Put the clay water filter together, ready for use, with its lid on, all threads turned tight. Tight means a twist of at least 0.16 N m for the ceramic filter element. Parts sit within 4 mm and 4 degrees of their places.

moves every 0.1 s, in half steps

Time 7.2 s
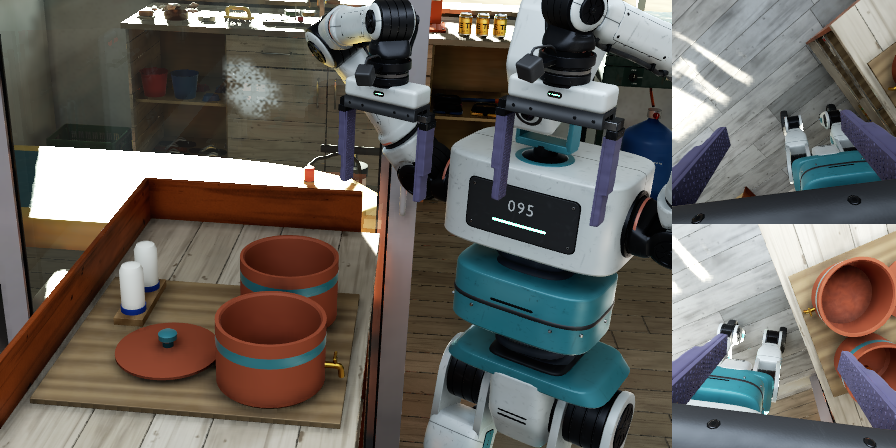C523 R521629587500600500418500557128e500584656 L573611527500600500418500558128e634575559

R501498506 B514500517
R500498508 L500498506
hold
hold
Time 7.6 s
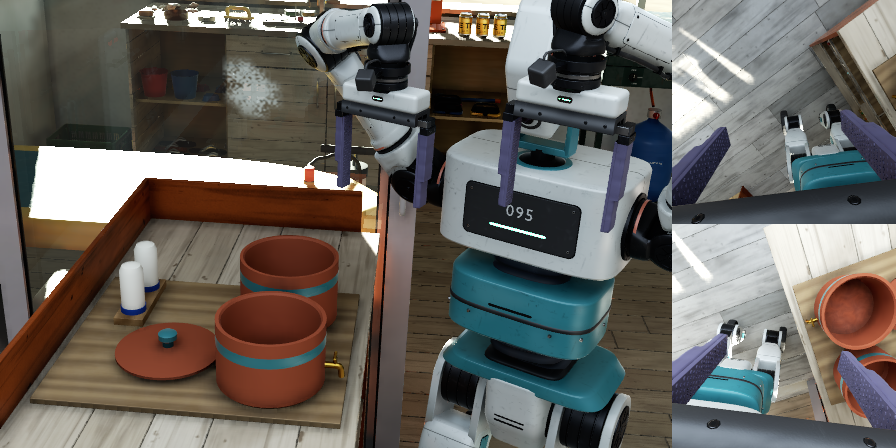C523 R521629583500600500416500555128e497584651 L574611524500600500417500555128e634575557

hold
R499502496
hold
hold
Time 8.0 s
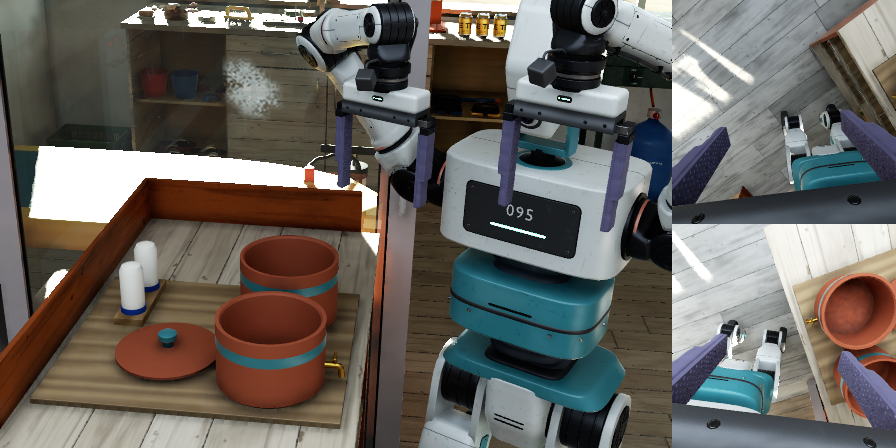C523 R521629583500600500416500555128e497584651 L574611524500600499417500555128e634575557

hold
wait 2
R500502500
R501504498499500496500
R501508496499500494500
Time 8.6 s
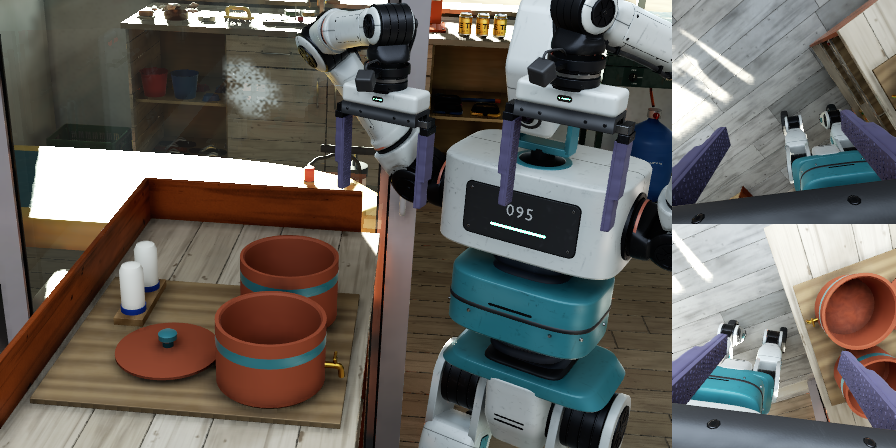C523 R521630583501600499416501555128e497584651 L574611524500600499417500555128e634575557

R503512495500500492500e478518495
R505514495499500488500e471526491
R504516493498502484500e468528494
R504520493498502482500e464532495
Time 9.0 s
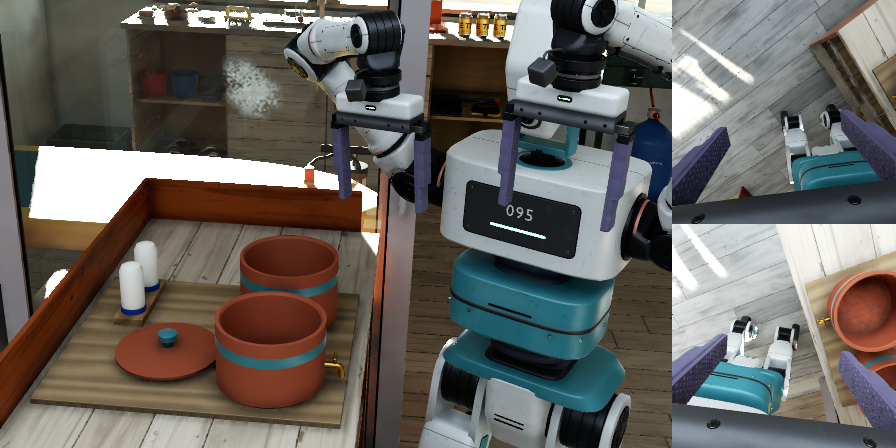C523 R522632582508600499417508555128e491589650 L574611524500600499417500555128e634575557

R504522493497504480500e462540495
R502522491499506478500e460546498
R502524493498508476500e458552498
R502524493498508474500e455558503
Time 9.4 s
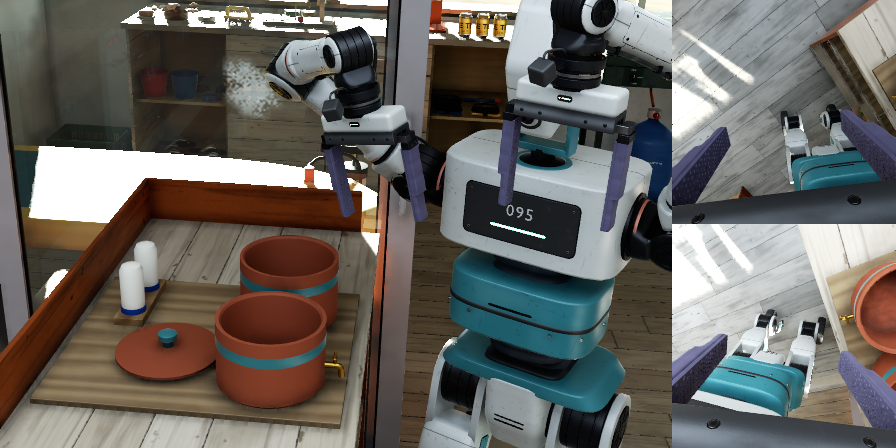C523 R523638580526596496422524558128e482599649 L574611524500600499417500555128e634575557

R499524494497510472500e456564507
R495524495497514470500e460568514
R491524496497518470500e464572519
R487524497499522469500e467574525
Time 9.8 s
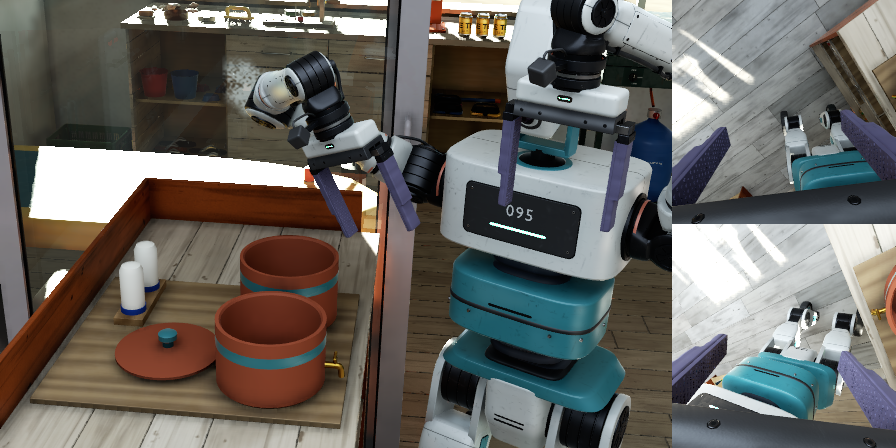C523 R522643578547588490436541565128e473614652 L574611524500600499417500555128e634575557

R484526500501524469500e472574530
R476526502501526471500e479574538
R470526505502530473500e485574547
R467526508502532475500e493566553
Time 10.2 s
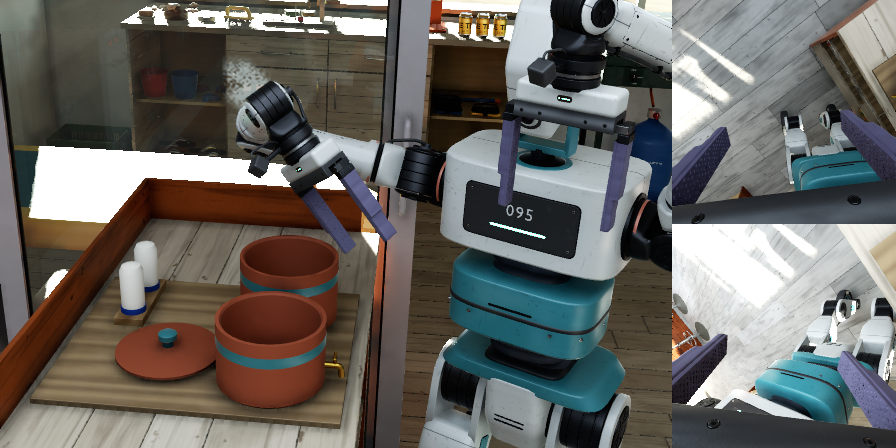C523 R516649579562575478462553576128e468631661 L574611524500600500417500555128e634575557

R462528512504534476500e500556560
R456530515507538478500e506554566
R453532520507540480500e513544571
R452534524510538483500e517530570
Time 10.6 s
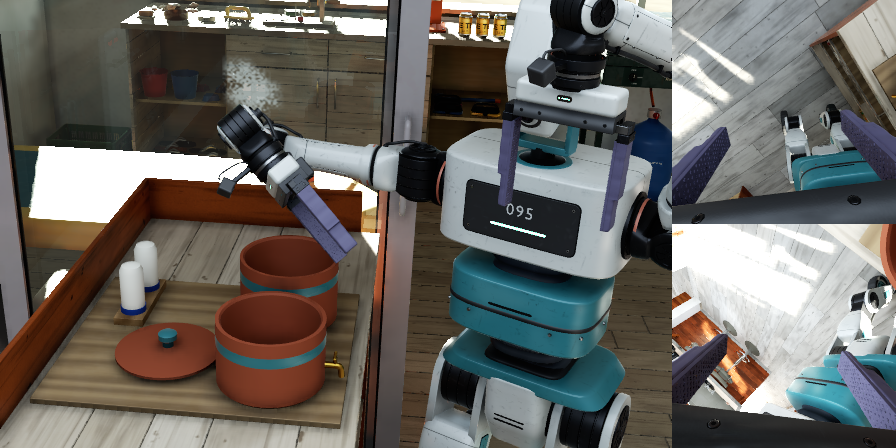C523 R507656582566565462495553584128e469643676 L574611524500600500417500555128e634575557

R451532529513538486500e524516570
R452532530514540490500e530504571
R453532534515538494500e533496566
R454532538517536496500e535488559
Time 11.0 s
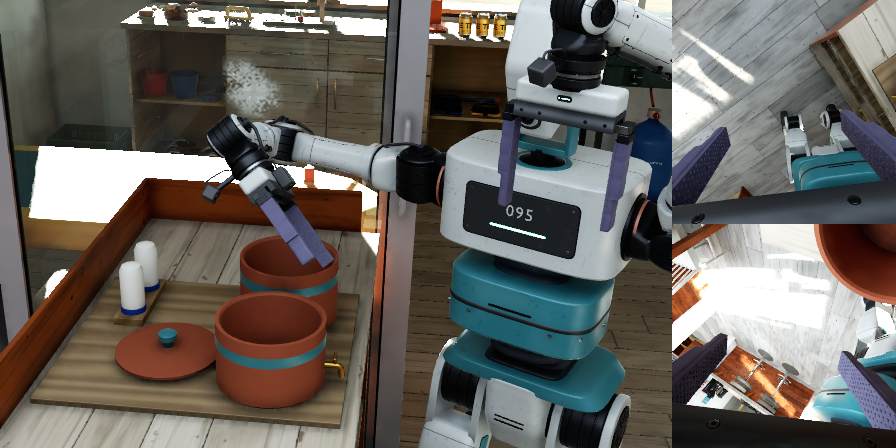C523 R496663589558564450526544586128e476644691 L574611524500600500417500555128e634575557

R453534545521536501500e537472557 Le504494499
R452540555527534508500e542456551
R449544568536534512500e543446547
R450542574538532513500e540442535
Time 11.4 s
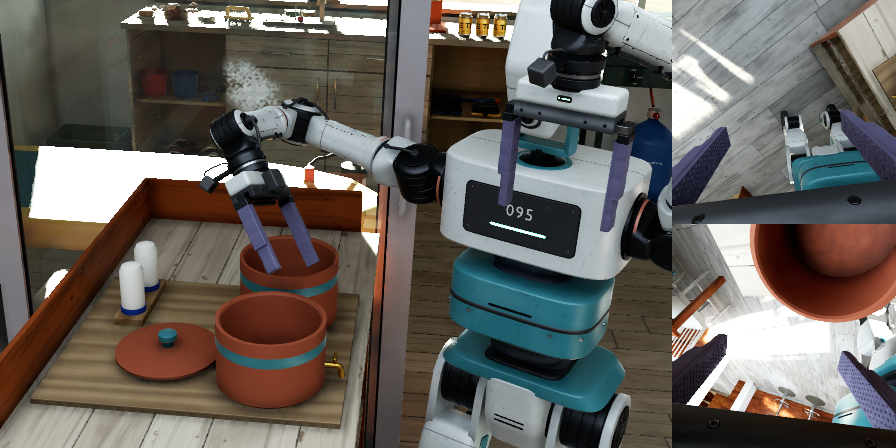C523 R485672601541576450547528583128e485636703 L574611524500600499417500555128e634575557

R458534570536528514500e538442528
R465526566534524514500e533442517
R468520563533520517500e531440507
R471514557533518517500e529436501
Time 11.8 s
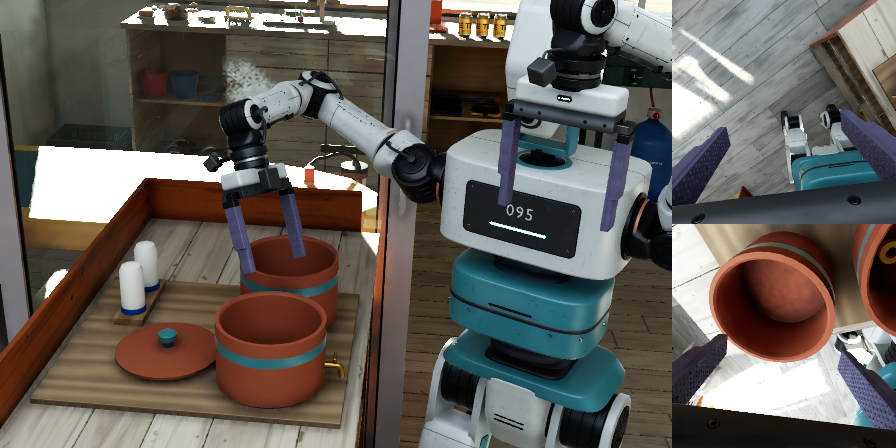C523 R477678616523591466561513578128e493622707 L574611524500600499417500555128e634575557

R476508551531516515500e523442492
R478504545527512516500e520448489
R483502539524510515500e519452485
R485500532522508513500e517456484
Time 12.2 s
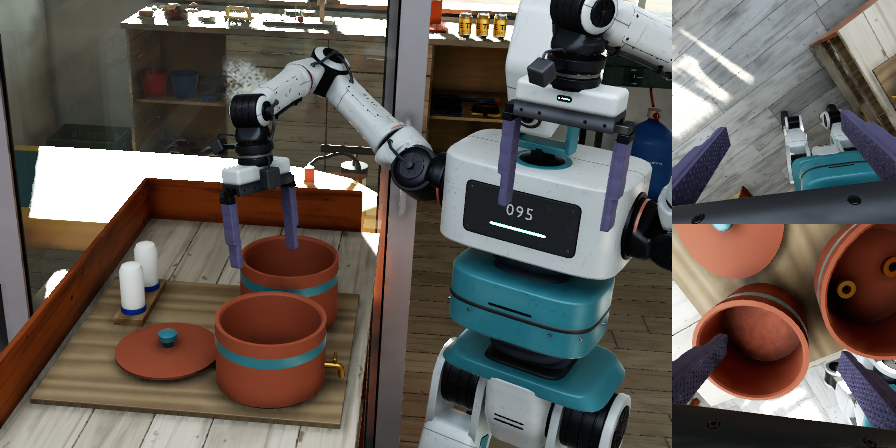C523 R472679626510598485568504573128e498610704 L574611524500600499417500555128e634575557

R486498526519506512500e512464483
R489496521515504509500e508470484
R494498516512504507500e507476488
R495498512510502506500e505482488
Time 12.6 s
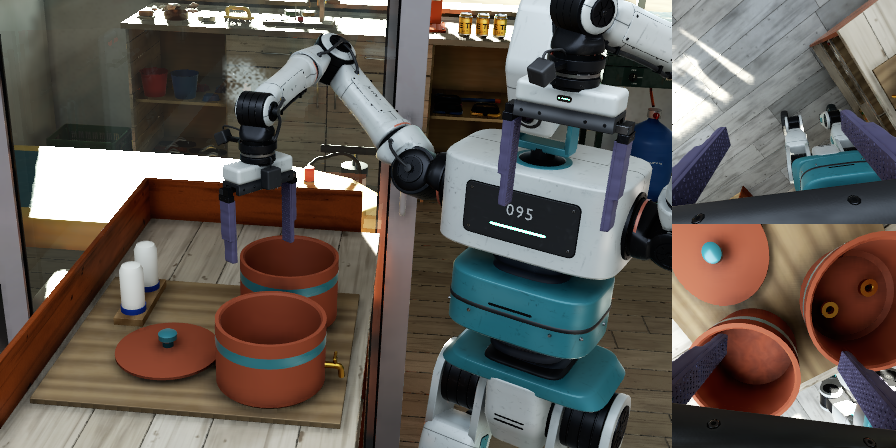C523 R469678631502600497571501571128e500603701 L574611524500600499417500555128e634575557

R496498507507502502500
R499498502502500501500
R500500500
hold
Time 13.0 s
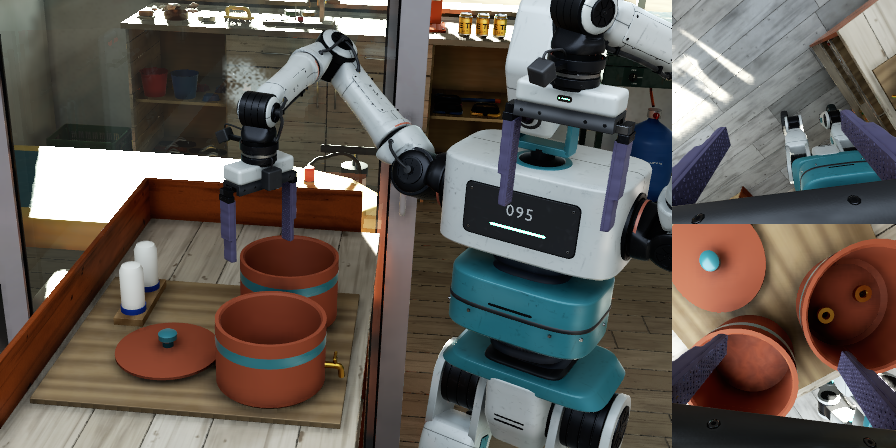C523 R469678632500600500571500570128e500602700 L574611524500600499417500555128e634575557

hold
R494520516500502500460
R488540536500502500460
R485550547500500500460
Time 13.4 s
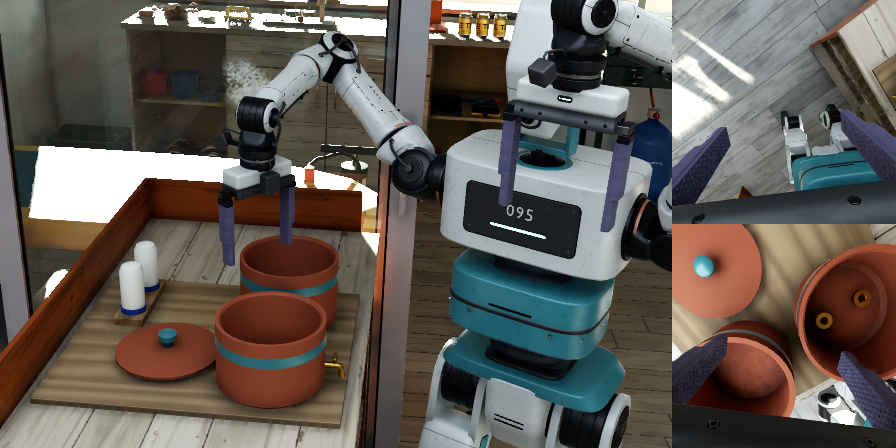C523 R468683636500600500572500570128e501604702 L574611524500600500417500555128e634575557

R485552549
R487546540
R491534529500500500460
R494518518500500500460
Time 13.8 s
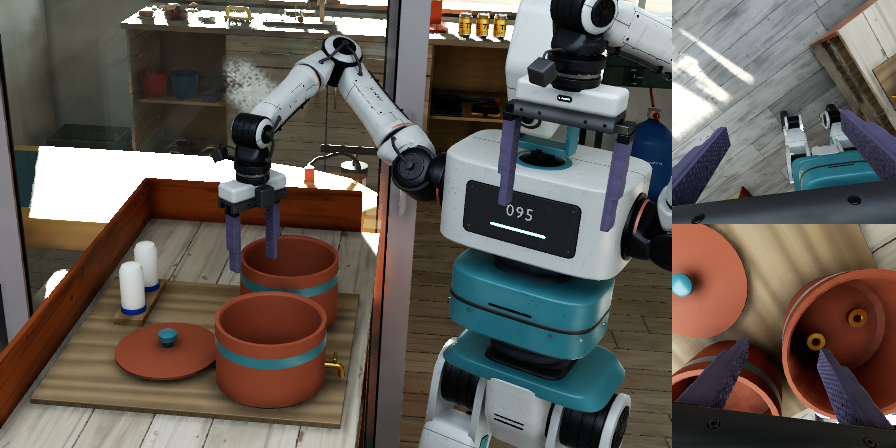C523 R465693645501600499571500570071e504606707 L574611524500600500417500555128e634575557

R498504507500500502463
hold
hold
hold
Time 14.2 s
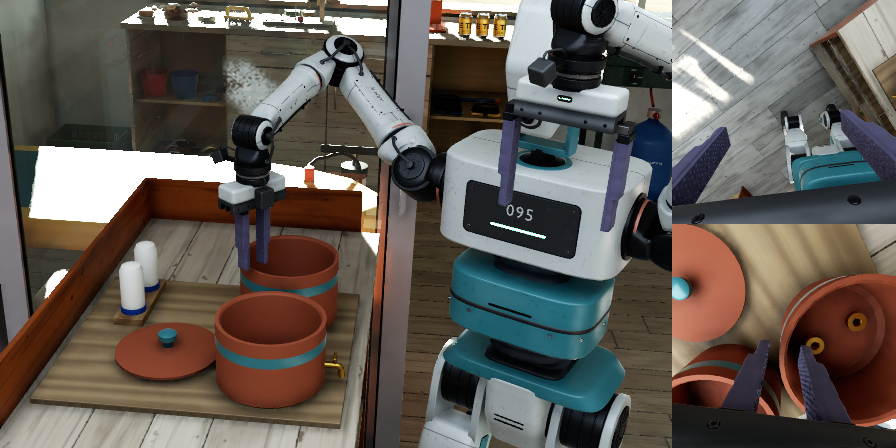C523 R464693646500600500571501570034e504606707 L574611524500600499417500555128e634575557

hold
R502520500
R502542500
R500552500
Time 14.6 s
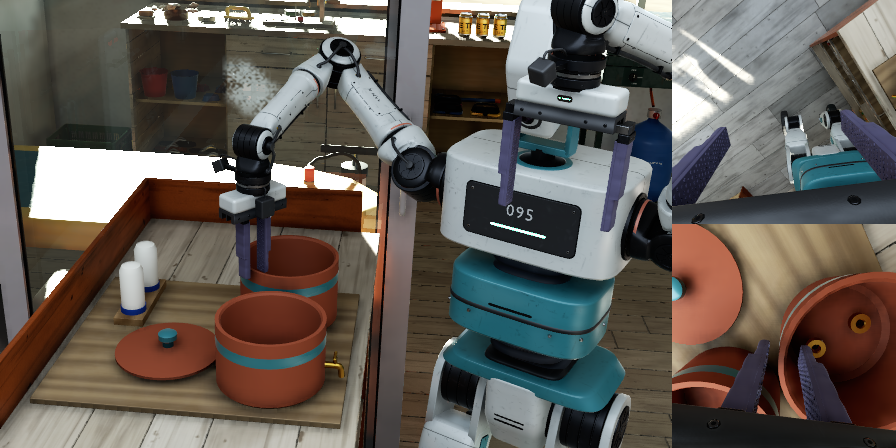C523 R465698646500600500571500570034e503607706 L574611524500600499417500555128e634575557

R498554500
R500554500
R502554500
R500548500
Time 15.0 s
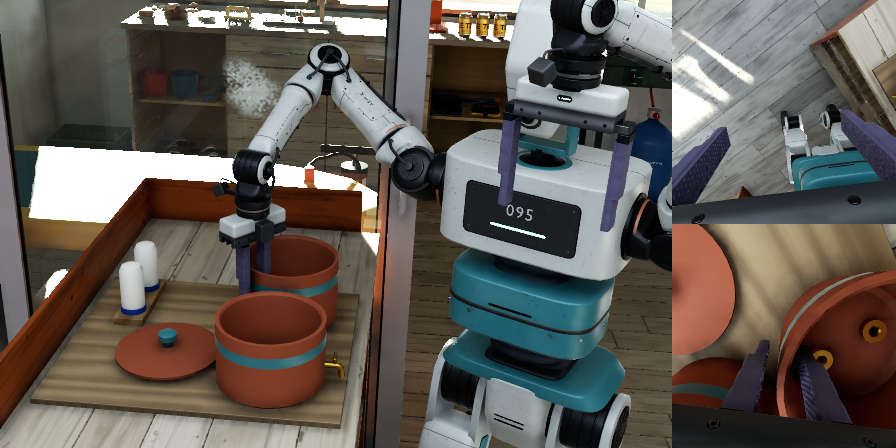C523 R465710646500600500571500570034e498610705 L574611524500600499417500555128e634575557

R500538500500500500500
R500520500
hold
hold
R500500500500500500466
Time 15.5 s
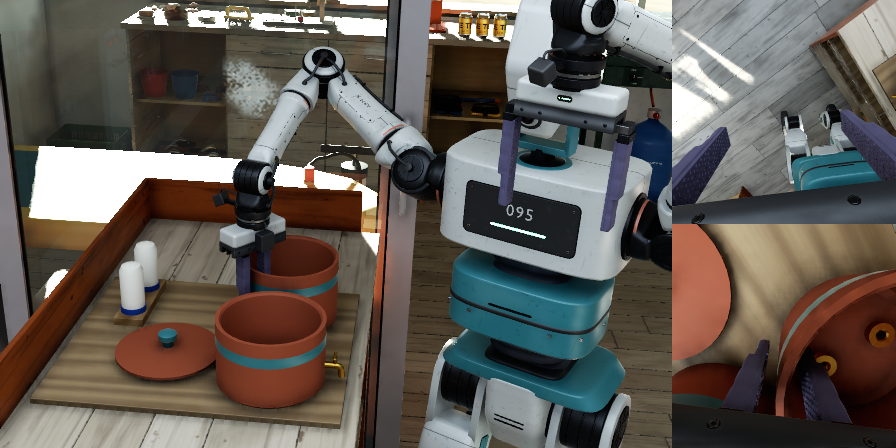C523 R465715646500600500571500570034e496611704 L574611524500600499417500555128e634575557

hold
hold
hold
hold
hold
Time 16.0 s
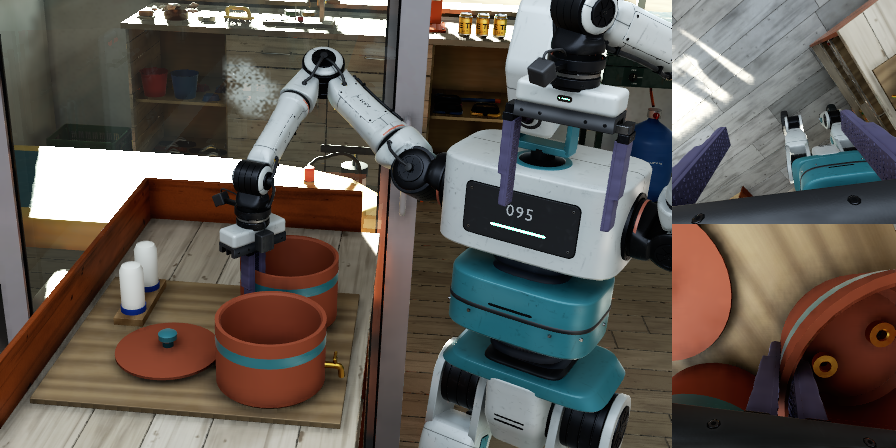C523 R465715646500600500572500570009e496611704 L574611524500600499417500555128e634575557

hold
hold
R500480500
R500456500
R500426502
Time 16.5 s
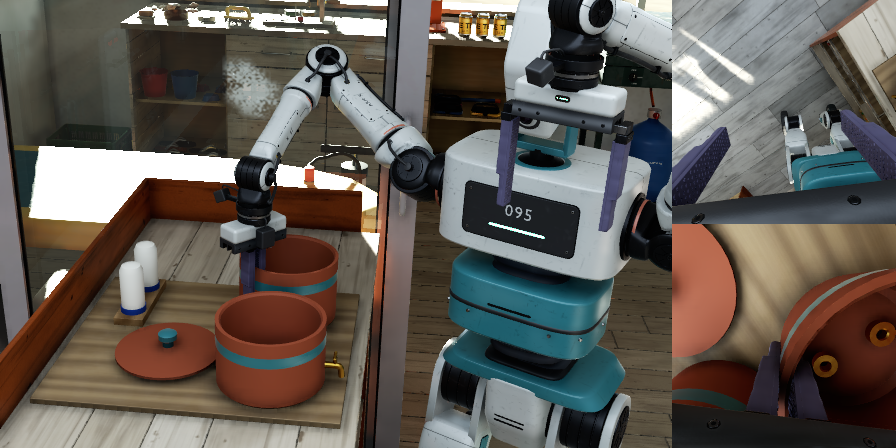C523 R464712645497600497571504570009e499610705 L573611524500600499417501555128e634575557

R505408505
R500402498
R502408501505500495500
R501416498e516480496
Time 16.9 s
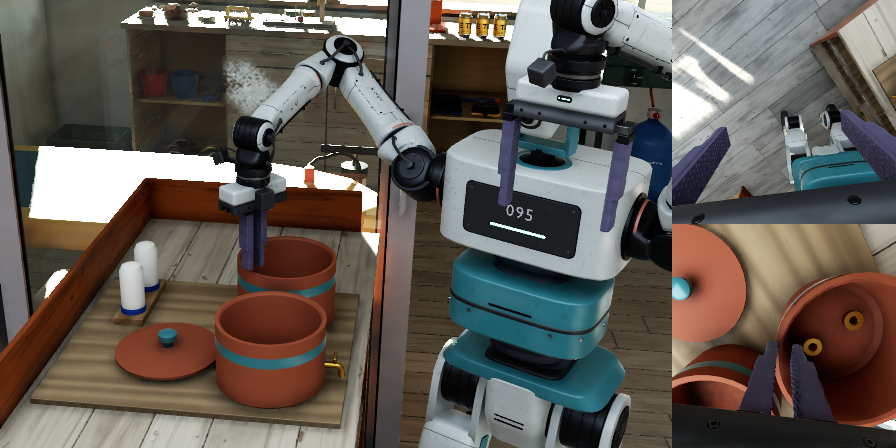C523 R465691646499600499571501570005e505606707 L574611524500600499417500555128e634575557

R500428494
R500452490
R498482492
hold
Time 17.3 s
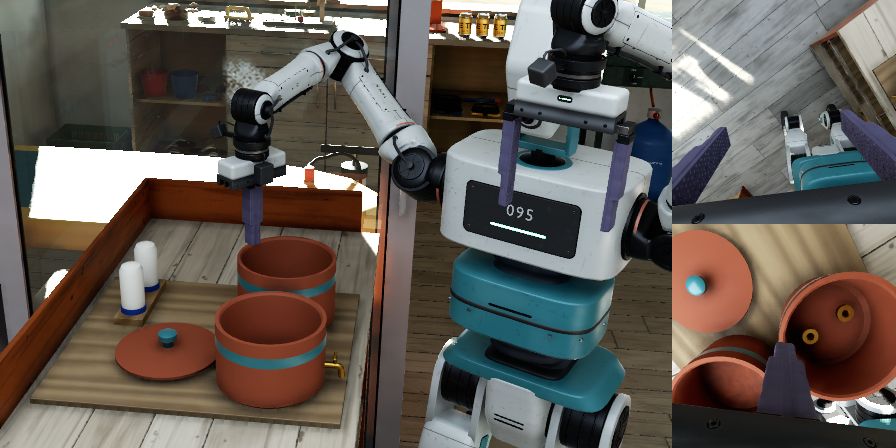C523 R465680644500600500571500570000e506603706 L574611524500600499417500555128e634575557

hold
R500502500500500500534
R498516500
R496534501
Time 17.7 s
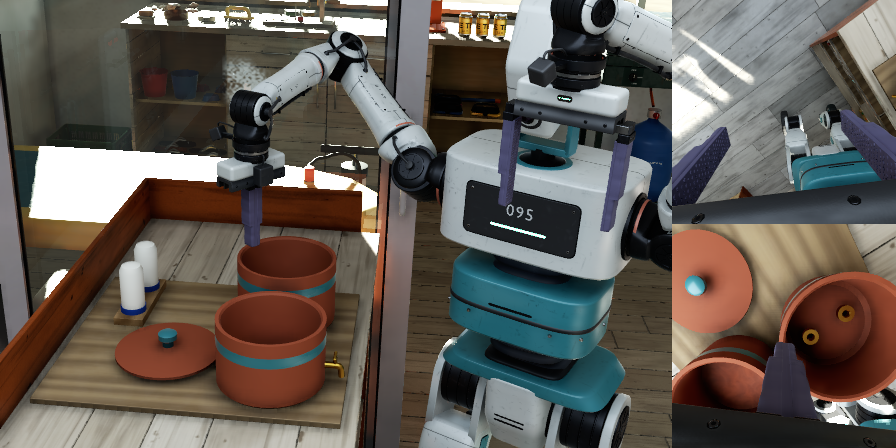C523 R464682644500600500571500570000e505604706 L574611524500600499417500555128e634575557

R496544501
R496544501
R498536500
R498528500
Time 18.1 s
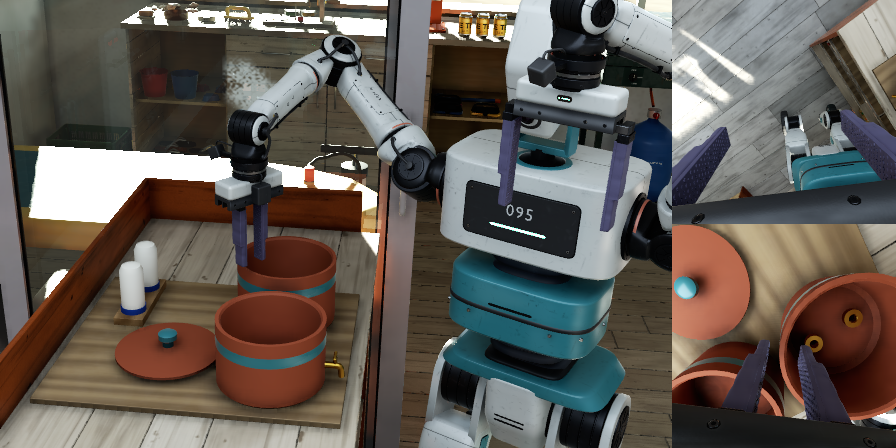C523 R464691644500600500571500570034e503606706 L574611524500600499417500555128e634575557

R498516500
hold
hold
hold
